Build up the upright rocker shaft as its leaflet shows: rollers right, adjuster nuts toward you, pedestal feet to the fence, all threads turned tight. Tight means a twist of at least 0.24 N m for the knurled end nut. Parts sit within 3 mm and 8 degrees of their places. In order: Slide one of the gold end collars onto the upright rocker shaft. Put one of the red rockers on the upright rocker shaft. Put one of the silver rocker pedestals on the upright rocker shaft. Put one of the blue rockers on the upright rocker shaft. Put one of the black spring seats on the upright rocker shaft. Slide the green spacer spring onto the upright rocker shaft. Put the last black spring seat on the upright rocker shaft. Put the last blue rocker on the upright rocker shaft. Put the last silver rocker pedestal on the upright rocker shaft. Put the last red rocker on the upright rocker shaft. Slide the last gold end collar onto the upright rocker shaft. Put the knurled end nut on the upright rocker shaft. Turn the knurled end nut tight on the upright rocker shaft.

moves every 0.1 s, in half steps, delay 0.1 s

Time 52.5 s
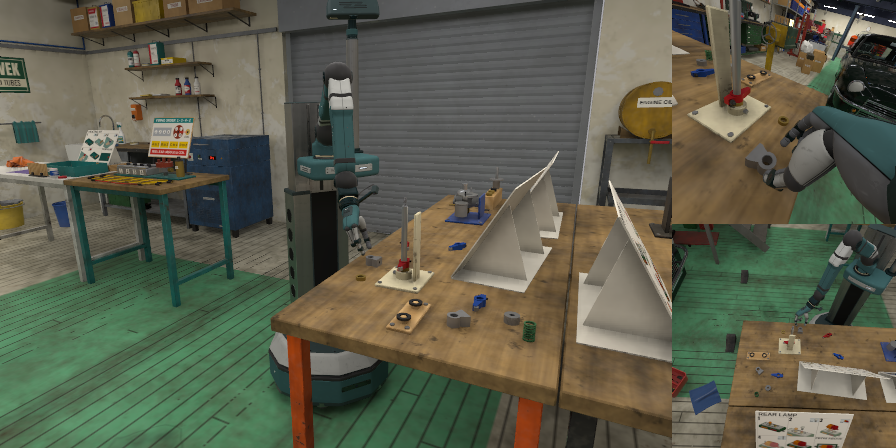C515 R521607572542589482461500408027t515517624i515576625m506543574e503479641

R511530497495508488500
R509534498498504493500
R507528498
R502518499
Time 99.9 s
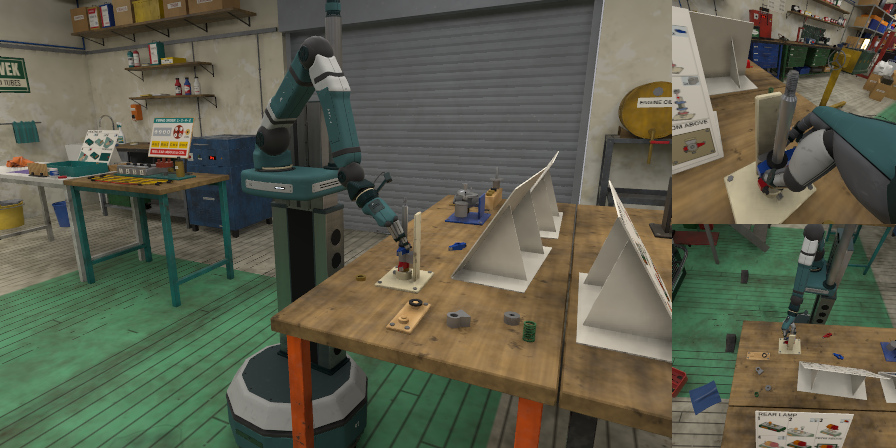C515 R544591537553585506512500401027t515518624i515575626m506544565e488467587

R453452497500508500500t500501500m500500506
R458458496500508500500
R472472497m500500503
R484486498500504500500
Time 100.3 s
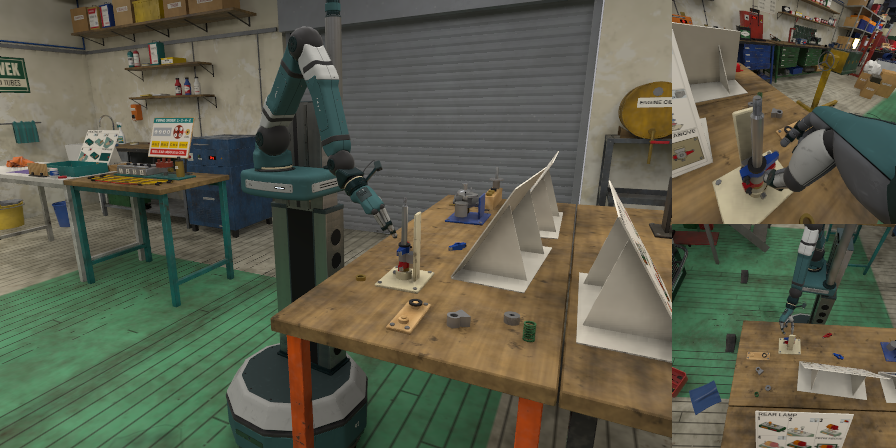C515 R535582536553585503506500400027t515518624i515576626m506544573e481460591

R494494499m500500501
R498498500
hold
hold
R505504470500502500500
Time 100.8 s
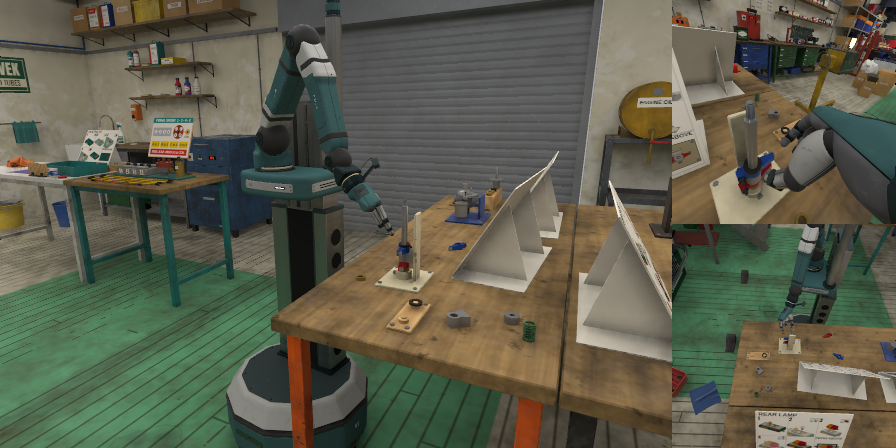C515 R534581536553585503505500400027t515518624i515576626m506544574e479458592

R511506439500506500500
R514510413500508500500
R511510400500510500500
R508510395500510500500
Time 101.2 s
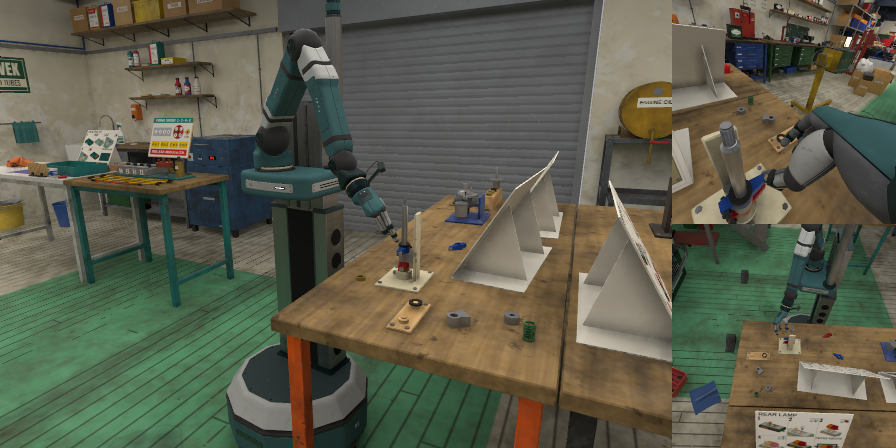C515 R536582526553585501502500400027t515518624i515576626m506544574e480462587

R504510392500510500500
R500512391500510500500
R494510391498512500500
R490510390498512500500
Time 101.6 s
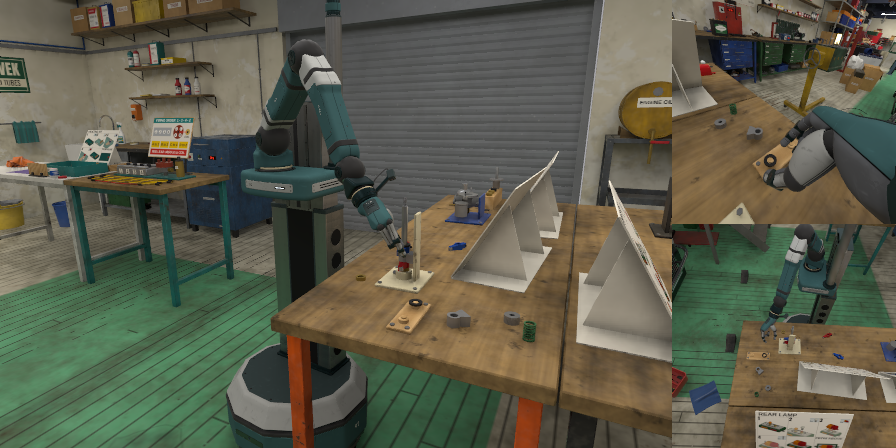C515 R538585501553585497494501400027t515518624i515576626m506544574e481470578

R486510389498512500500
R484510391498510500500
R482508399498510500500
R481506419498508500500
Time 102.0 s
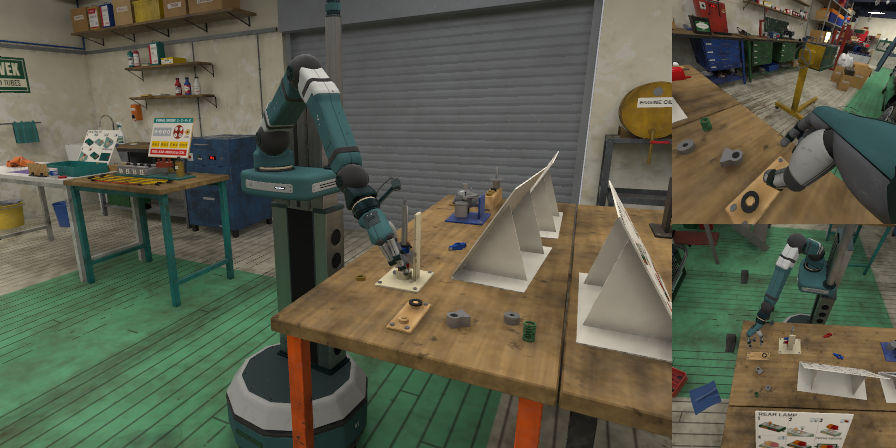C515 R536587479552585493487500401027t515518624i515576626m506544574e481480568

R485504443498506500500
R488502464
R493502480500502500500
hold
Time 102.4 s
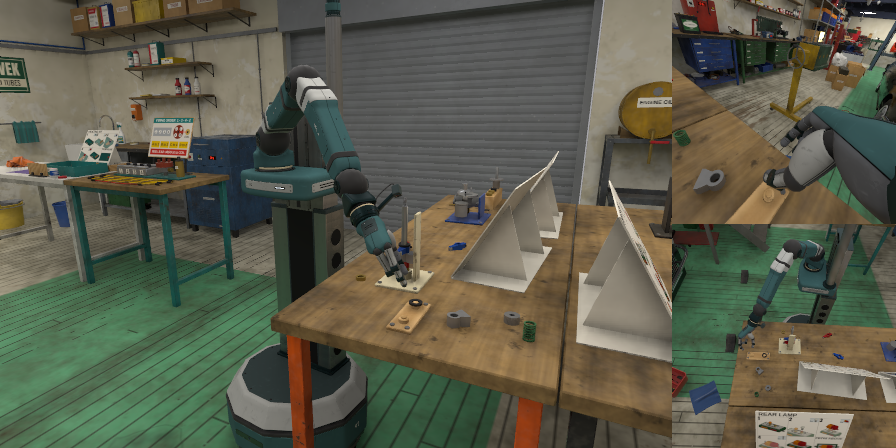C515 R534588469552585491483500401027t515518624i515576626m506544574e480487563

hold
hold
B501500501
B507500509
B520500523
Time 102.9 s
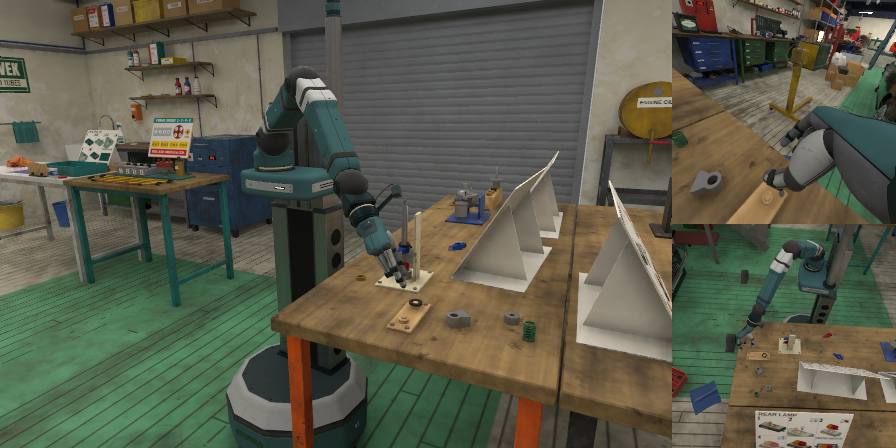C515 R534588468552585491483500402027t515518624i515576626m506544574e480488563

R500500498 B535501541
B548502555
R502502499 B556503566
B561504571
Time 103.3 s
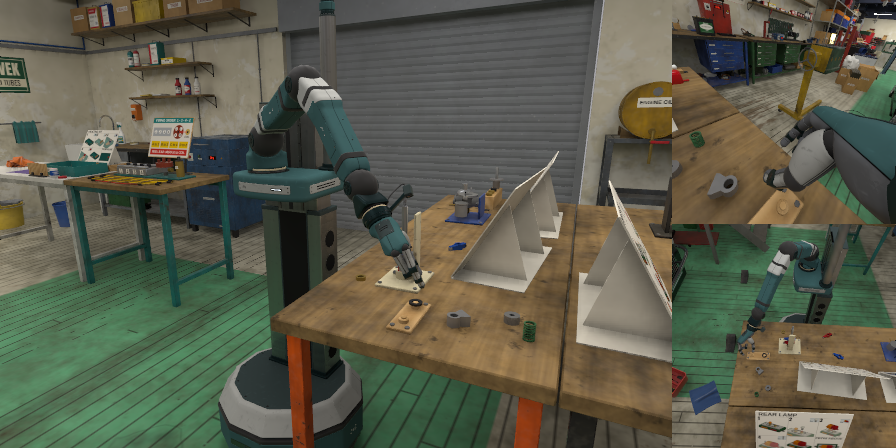C515 R544588466553585496493500400027t515518624i515576626m506544574e481488555

R501500502 B562504573
B559504569
B552503559
B542502548
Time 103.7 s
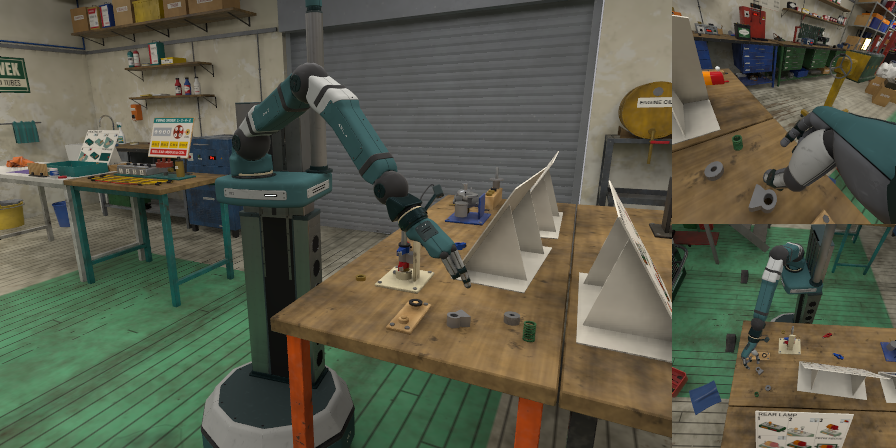C515 R566588466552585507513500401027t515518624i515576626m506544574e486488541

B528501531
R498498500 B513501515
R498498500
hold
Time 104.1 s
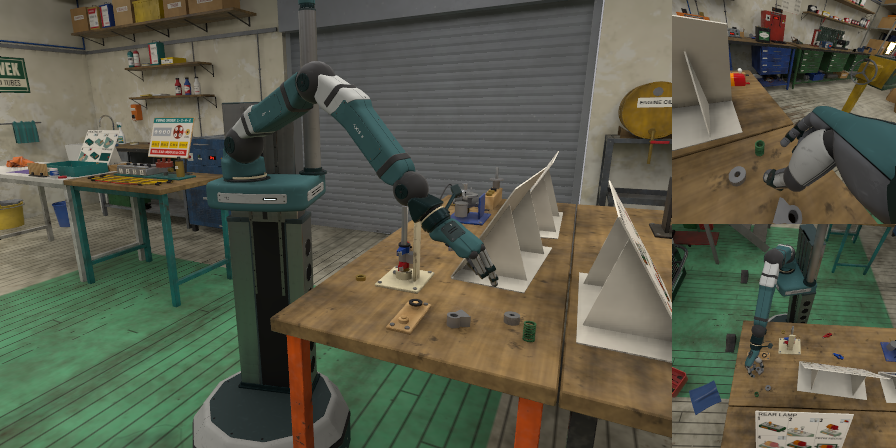C515 R577588467551585512523500403027t515518624i515576626m506544574e490488533

hold
R498500500
hold
hold
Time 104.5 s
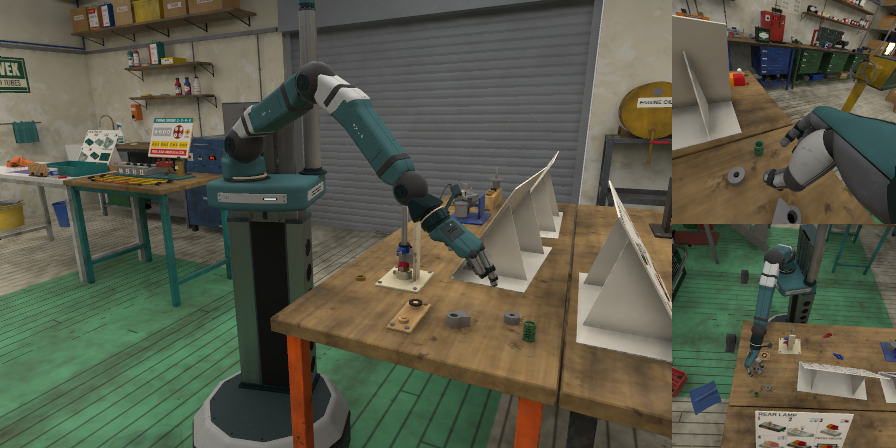C515 R576588467551585512523500403027t515518624i515576626m506544574e490488533

hold
hold
R512518484t500499500 B500500500
R527538468
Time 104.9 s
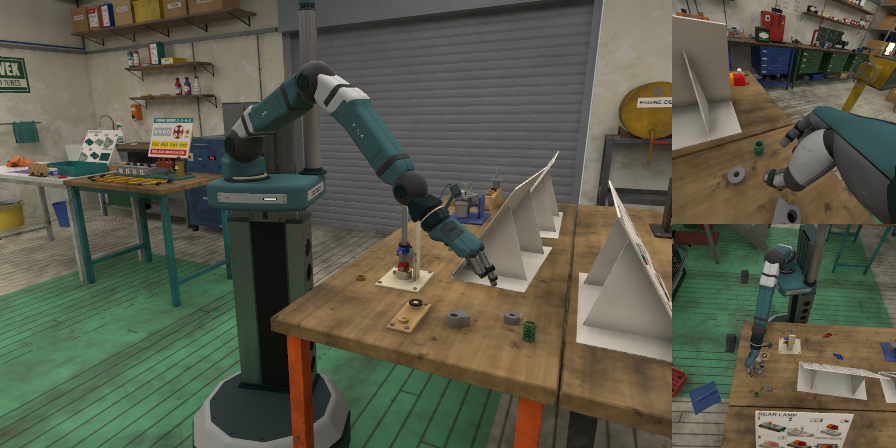C515 R576588467551585512523500403027t515518624i515576626m506544574e490488533

R536558453500502500500
R540560448
R532550456
R520534468
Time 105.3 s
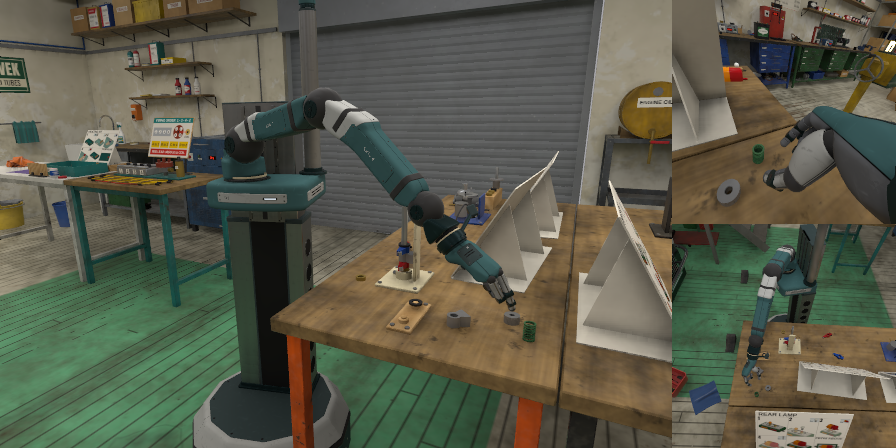C515 R584599458551585512522501402028t515517624i515576626m506544574e494503529

R511520480
R505510487
R501504494
hold
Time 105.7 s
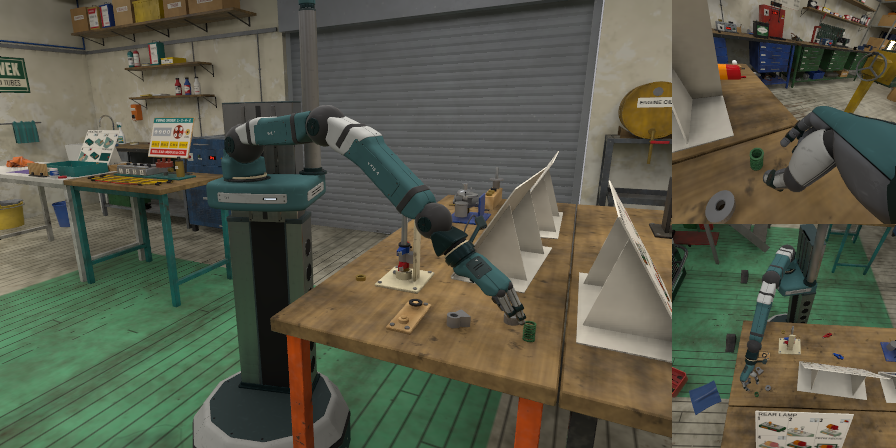C515 R587603454551585511522500402028t515517624i515576626m506544574e495514527

R500500500
hold
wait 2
R520506503
R540514504500496500500
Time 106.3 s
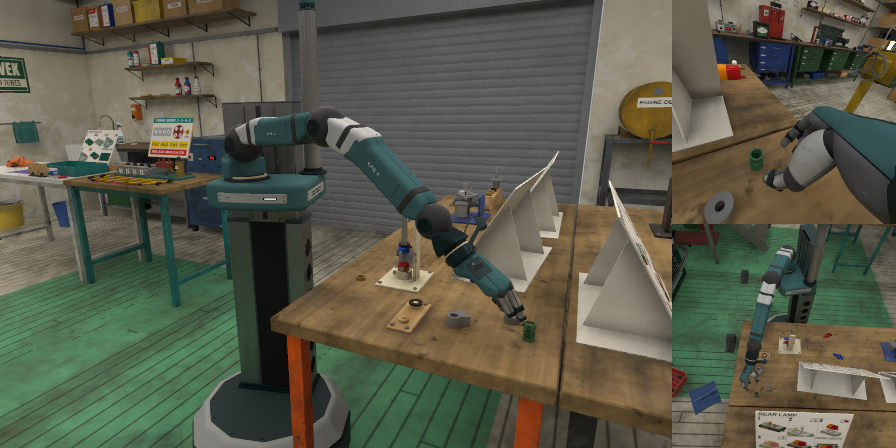C515 R587603454551585511522500402028t515517624i515576626m506544574e495514527

R544524505500496500500
R534528504
R522528503500498498500
R512526501
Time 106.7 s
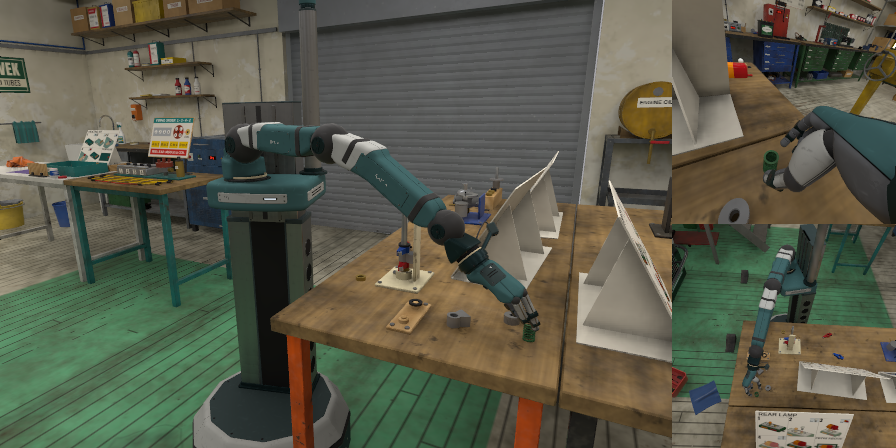C515 R594607455551585513524500403028t515517624i515576626m506544574e497526528

R506520500
R502514500
hold
hold
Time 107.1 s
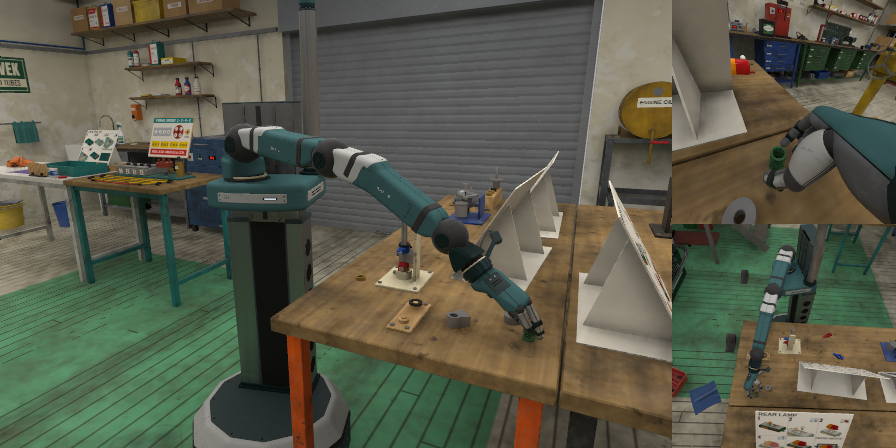C515 R596611455551585513524500403028t515517624i515576626m506544574e498534528

R500498498
hold
hold
hold
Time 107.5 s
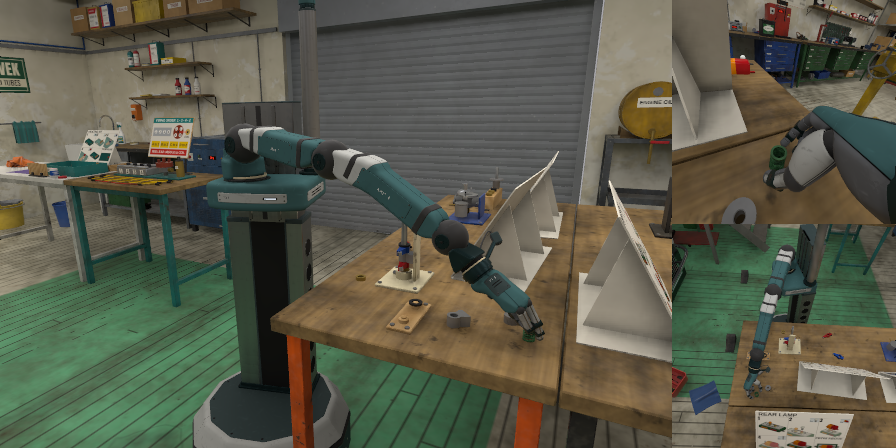C515 R596612455552585513524500403028t515517624i515576626m506544574e498534528

Rt500505500i500493499
hold
Rt500505500i500494500
Rt500504500i500496500
Rt500504500i500496500
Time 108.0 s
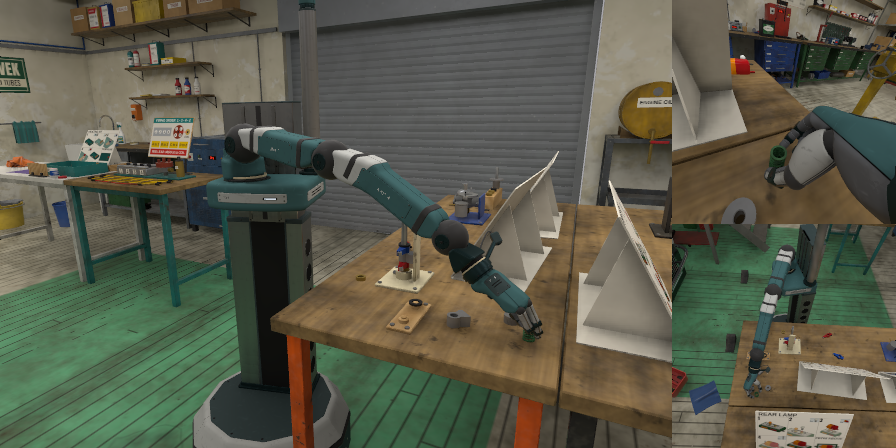C515 R596612455552585513524500403021t515521624i515570625m506544574e498534528

Rt500504500i500495500
Rt500504500i500495500
Rt500504500i500495500
Rt500504500i501495500
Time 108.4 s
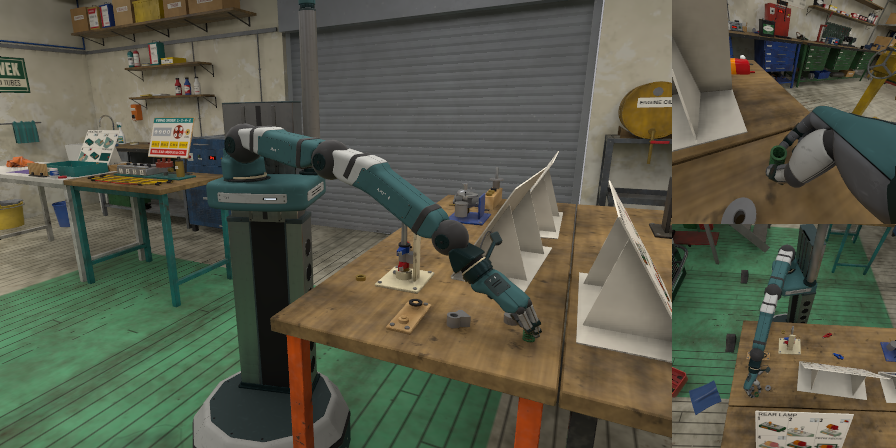C515 R596612455552585513524500403014t515526624i515566625m506544574e498534528

Rt500505500i501495500
Rt500504499i500496499
Rt501509498i501491497m500500498
Rt501515495i502485494m500500497
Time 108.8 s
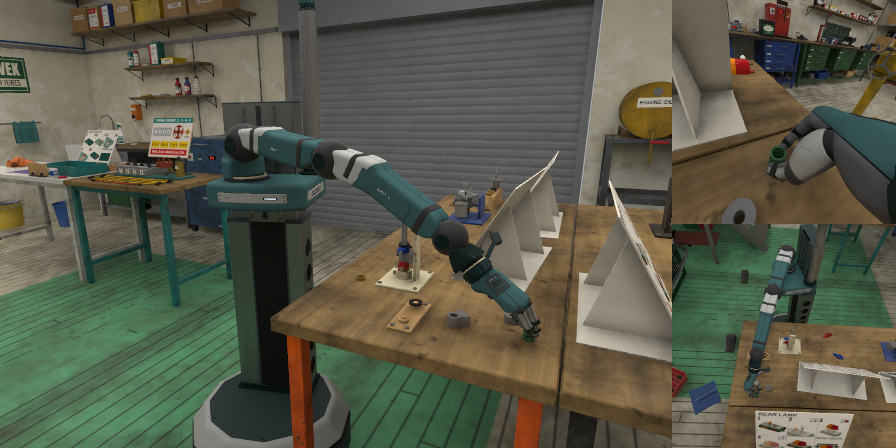C515 R596612455552585513524500403011t515528625i516563626m506544574e498534528

Rt501515495m500500497
Rt501517495i502485495m500500497
Rm500500497
Rm500500497
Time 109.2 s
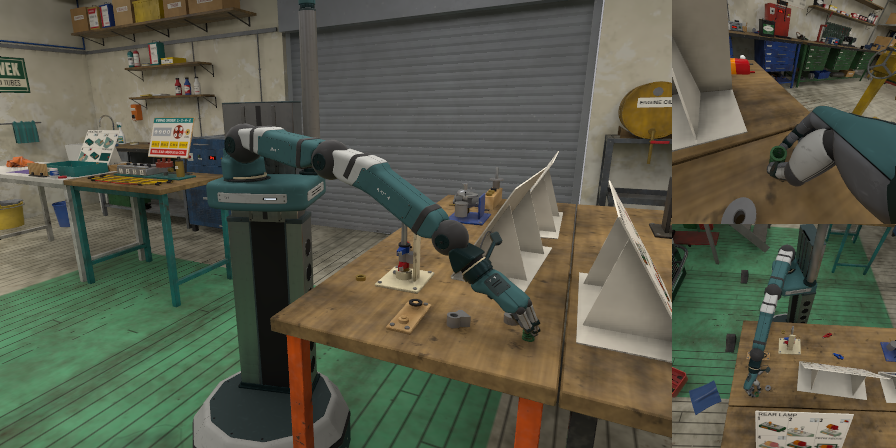C515 R596612455552585513524500403009t515529624i515561625m506544571e498534528

Rm500500497
hold
R500486500i503484495m500500497
R500462500
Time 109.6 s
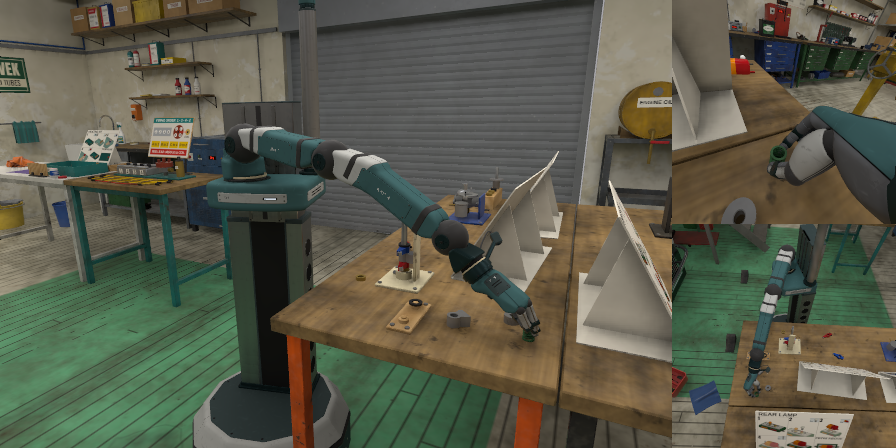C515 R596612455551585513524500403009t515529624i515562625m506544567e498534528

R490436506
R472420520m500500497
R450422535
R430440550
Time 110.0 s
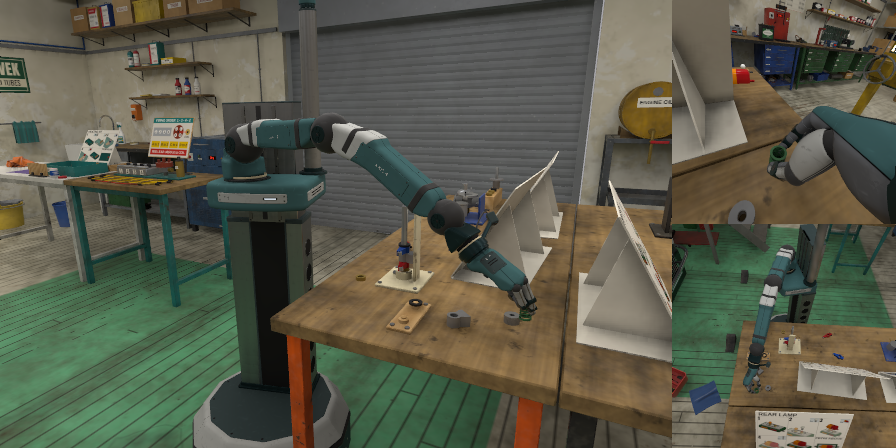C515 R593599458552584513524500403009t515529624i516562625m507544564e497518528

R417458560500500502500
R414464565
R414464565501502502500
R414464565
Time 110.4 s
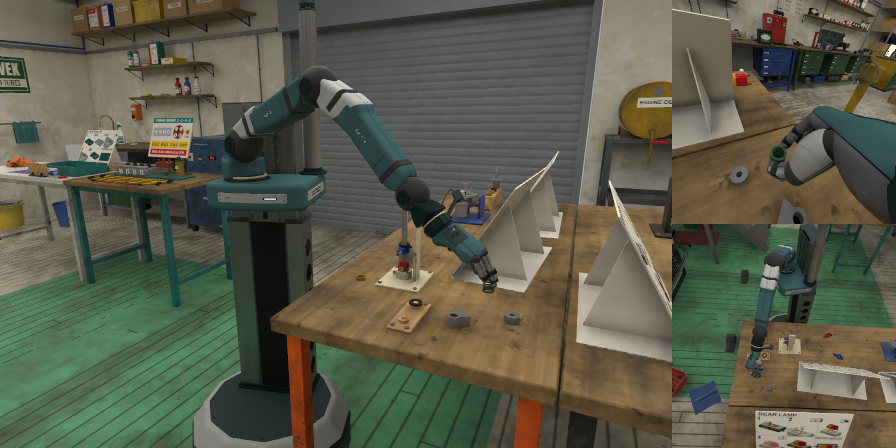C515 R576590469552585512524499403009t515529624i516562625m507544563e491491533

R415464567
R415464567
R416464565502502500500
R416464565
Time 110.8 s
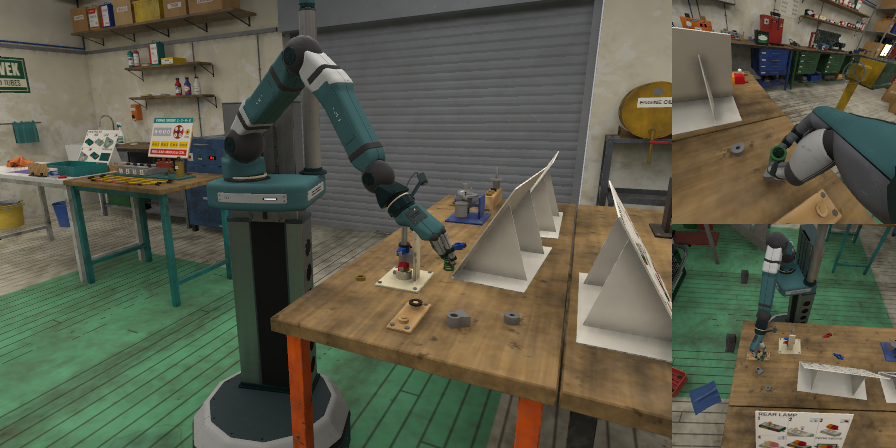C515 R558582482552585511522499403009t515529624i516562625m507544563e482473540

R416464565
R416464565501502502500
R416466565t503516496m500501500
R418466566
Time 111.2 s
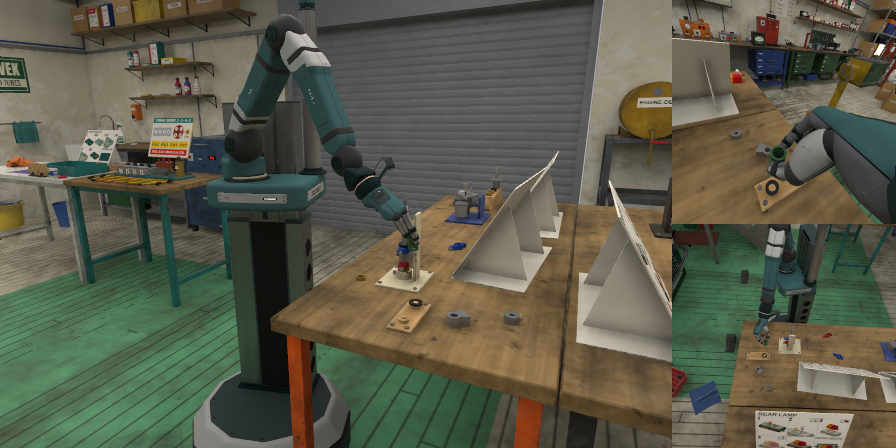C515 R541574495552585511521500402009t515529624i516562625m507544563e471459549

R428470558500502500500
R446476544
R464484530
R481492518501500502500
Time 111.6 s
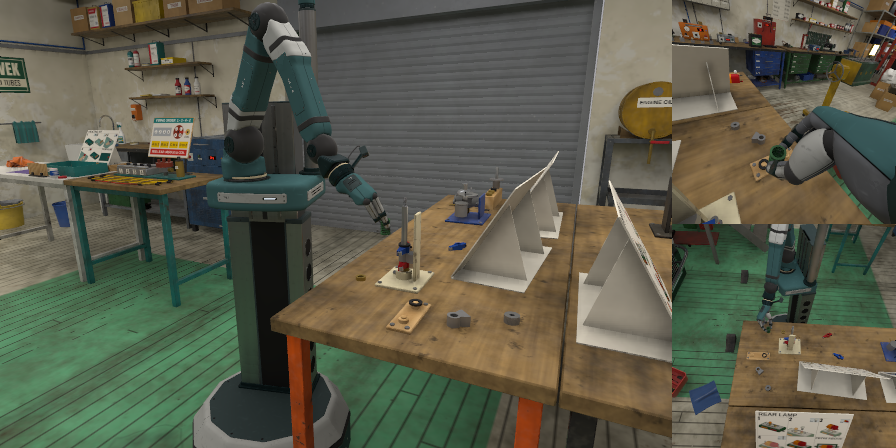C515 R527569506553584510519499402009t517529625i516562625m507545563e460450558

R492496508
R497498503
hold
hold
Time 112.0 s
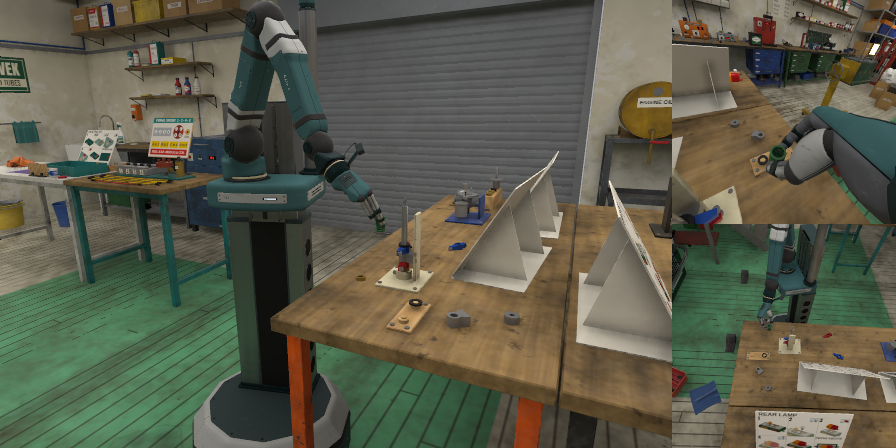C515 R525568508552585510519500402009t517529625i516562625m507545563e457449560

Rt500516495
B497500499
B486500497
B471500494
B457500491
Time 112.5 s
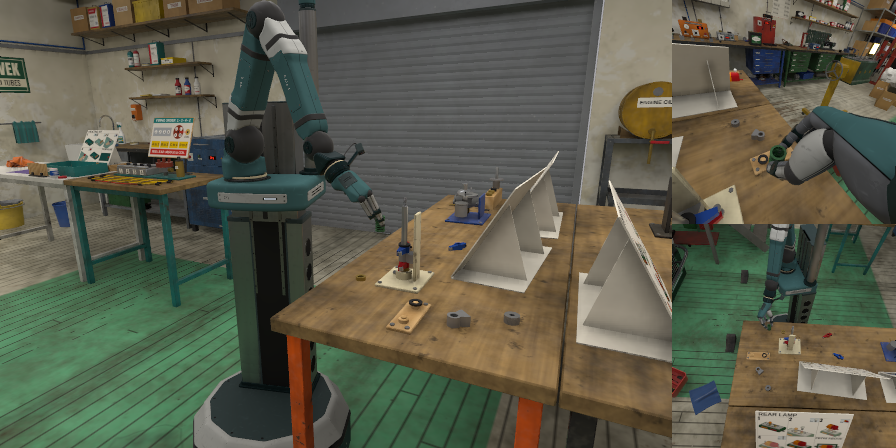C515 R525568508552585510519500402009t516529624i516562626m507545563e458449562

B447500489
B440501487
B437501486
B438501487
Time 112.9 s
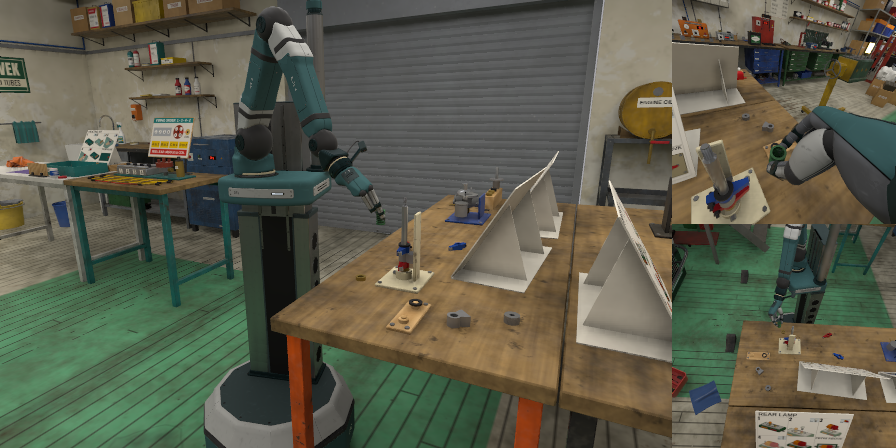C515 R527568524552585509517500401009t516529624i516562626m507545563e461449581

B444500489
B455500491
B469500493
B484500495
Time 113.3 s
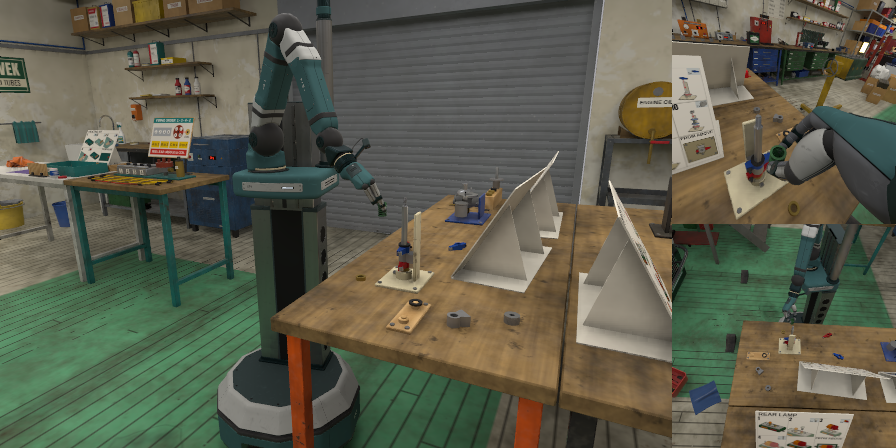C515 R530568546552585507513500401009t516529624i516562626m507545563e466449603

hold
hold
hold
hold
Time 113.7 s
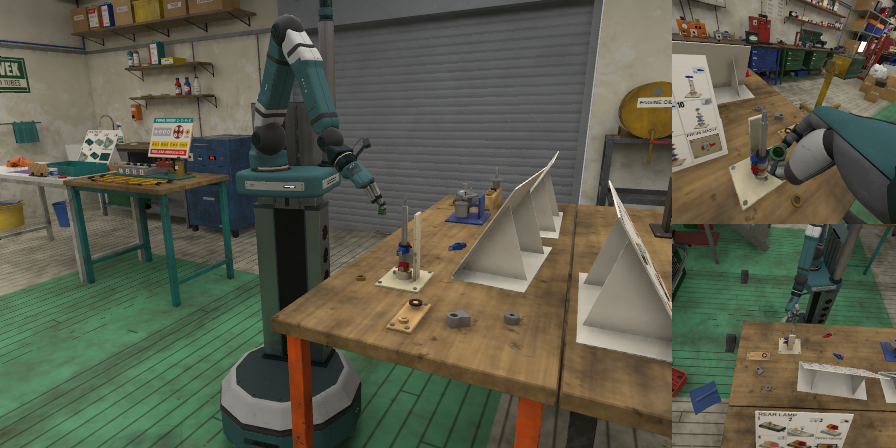C515 R530568549553585506512500401009t516529624i516562626m507545563e467449607

hold
hold
R508478485
R516454469500502500500
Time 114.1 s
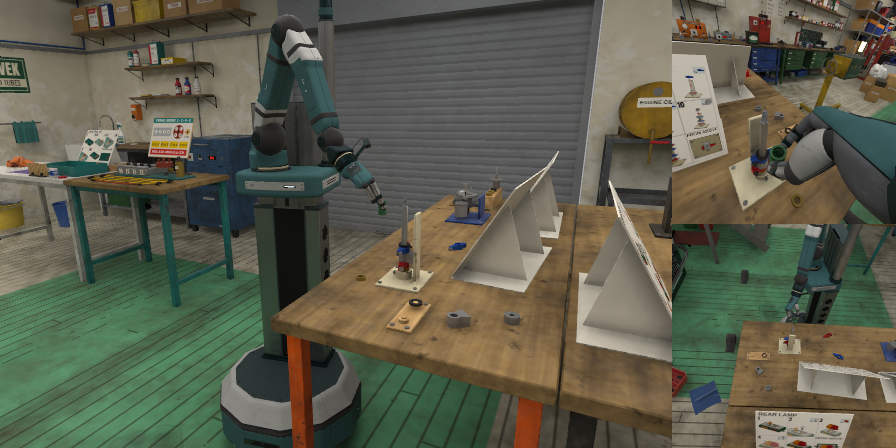C515 R530568549553585506512500401009t516529624i516562626m507545563e467449607

R521434456500504500500
R522430452
R520440460500502500500
R514456470500502500500
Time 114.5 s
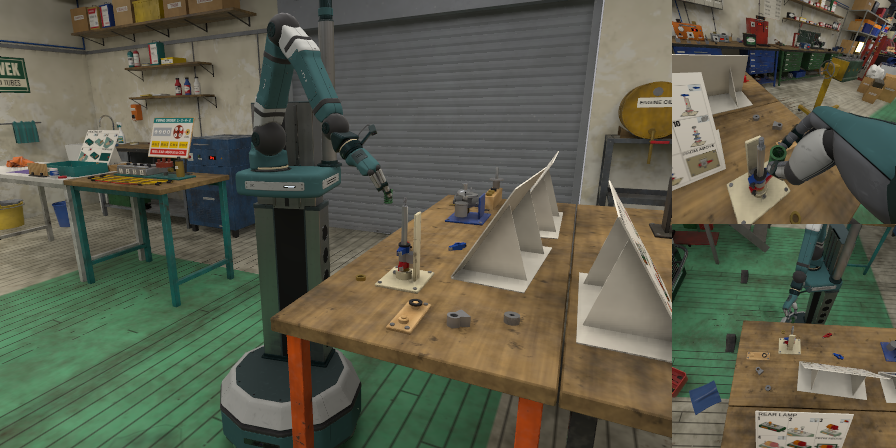C515 R534557541553585506510500401009t516529624i516562626m507545563e463447610

R506474483
R505484489
hold
hold
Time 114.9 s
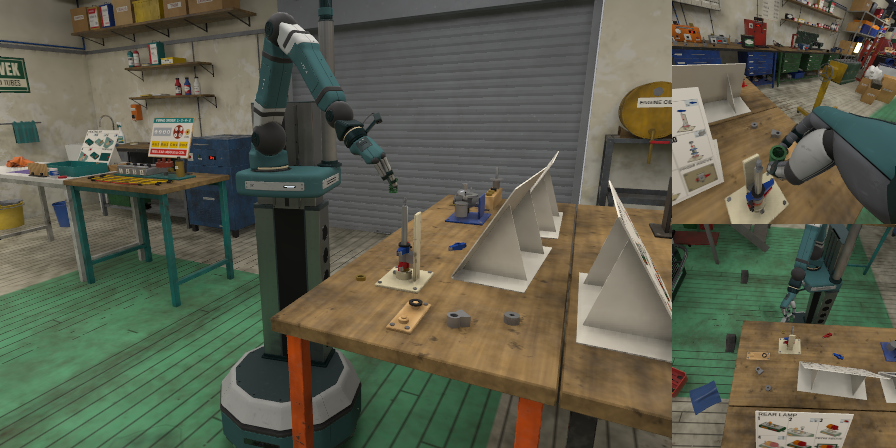C515 R536550537553585505509500400009t516529624i516562626m507545563e462446611

hold
hold
hold
R522502503500496500500
R540506504500492500500
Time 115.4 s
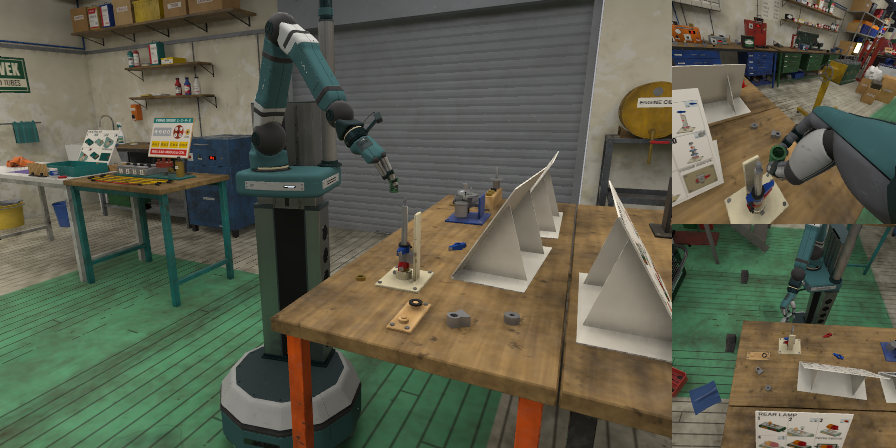C515 R537550537553585505509500400009t516529624i516562626m507545563e462446611

R540514504
R524524502500496500500
R510528502
R501530502
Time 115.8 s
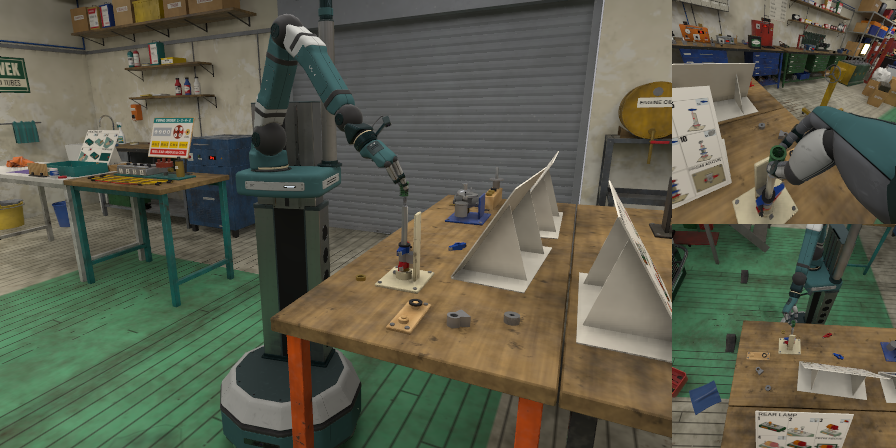C515 R544553537552585507514500401009t516529624i516562626m507545563e466448608

R500530502
R500530500
R500532500
R500538500
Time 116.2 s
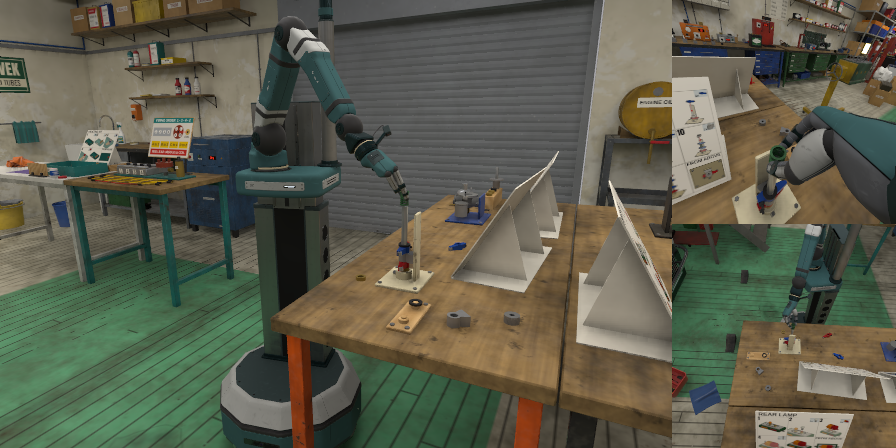C515 R544560537552585507514500401009t516529624i516562626m507545563e469450605

R500552500
R500568500
R498576500
R498576500
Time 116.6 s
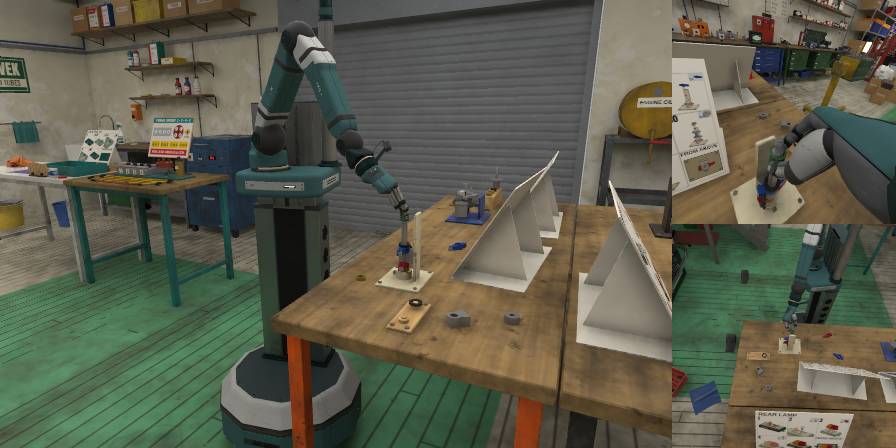C515 R544571537552585508514500401009t516529624i516562626m507545563e475455599

R498566500
R498554500
R498534500
R498518501
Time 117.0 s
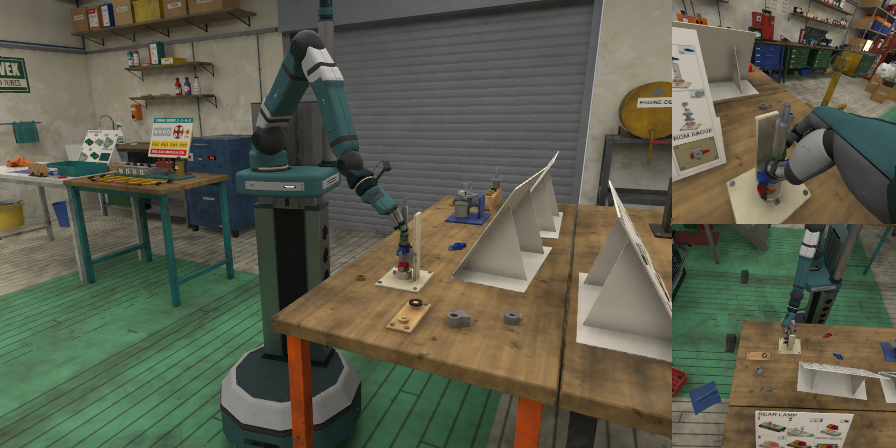C515 R544584537552585507514500401009t516529624i516562626m507545563e482462591

R498506501
hold
hold
R500500500
Rt501512497i501488496
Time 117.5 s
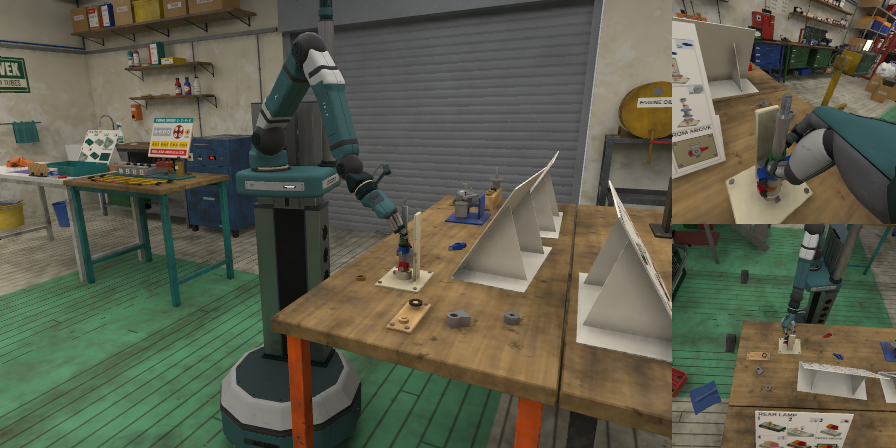C515 R544586537552585507514500401009t516530624i516562626m507545563e483464590

Rt500504499i500496499
R498502500t500499500i500501500
Rt500497500i501503500
R500500500t500495500i501505500
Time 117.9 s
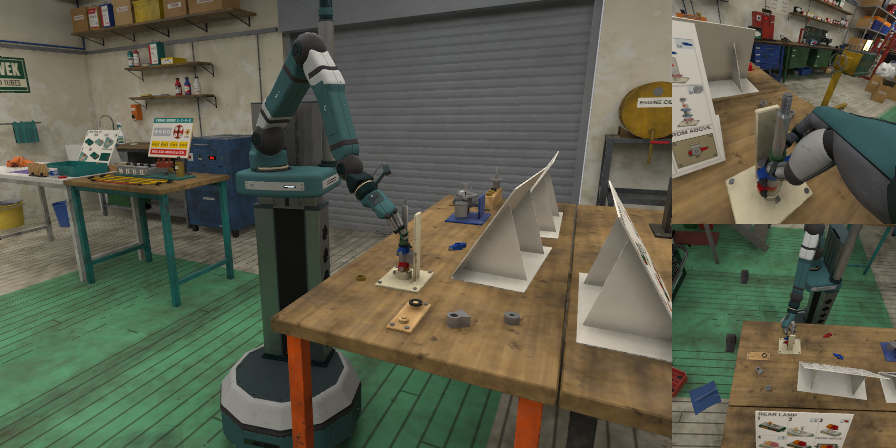C515 R544586537552585507514500401011t516528625i516564626m507545563e483464590

Rt499492500i500509500m500498503
R496494499t499495500i499507500m500499506
R478476499500504500500
R460458496500508500500m500500506
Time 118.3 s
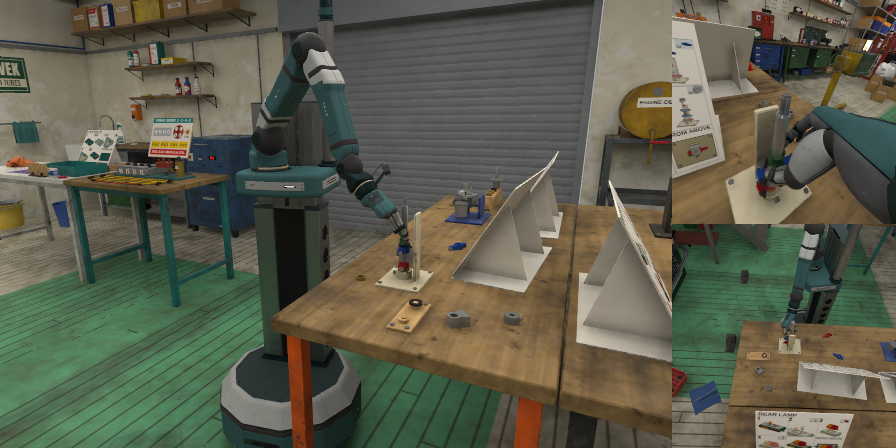C515 R543585537552585507514500401021t516521625i516572626m507544567e483464590

R454452495500508500500m500500506
R458460496500508500500i500499500
R472474497
R484484496
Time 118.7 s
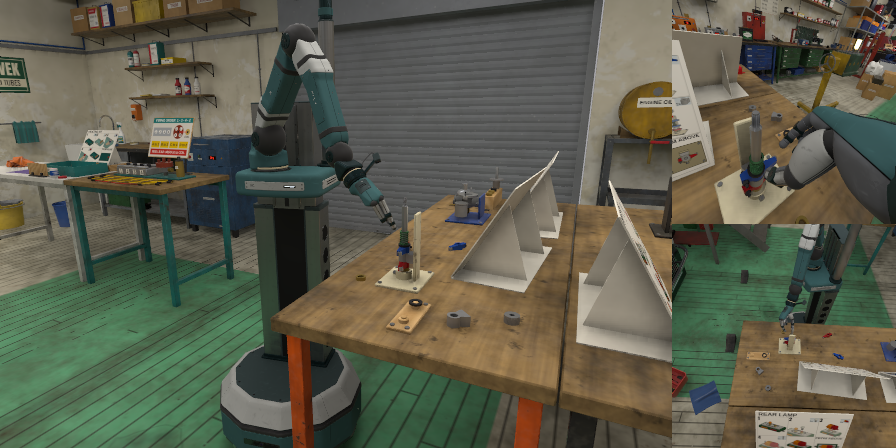C515 R535577536553585505509500400022t515521625i515572626m507543573e475457595

R492494498500502500500
hold
R500500500
hold
R501502496t500496500i500505500
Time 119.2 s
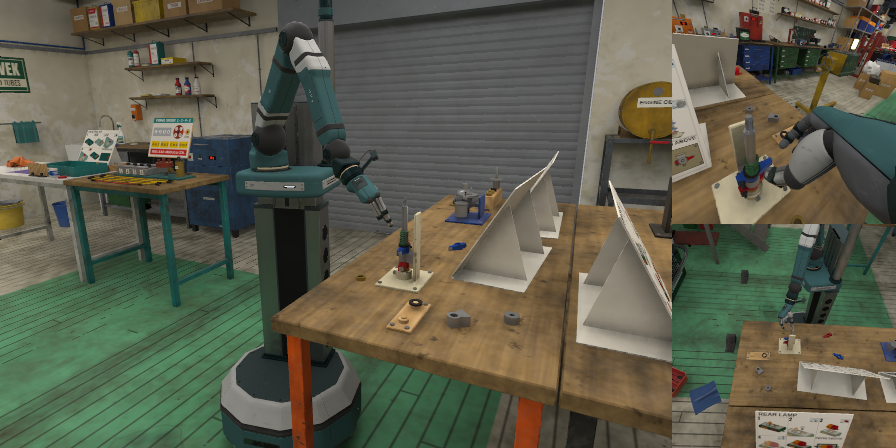C515 R533575536553585504507500400022t515521625i516572626m507544574e473456596

R505518472500502500500
R507538446500506500500
R509554422500508500500
R508562409500510500500
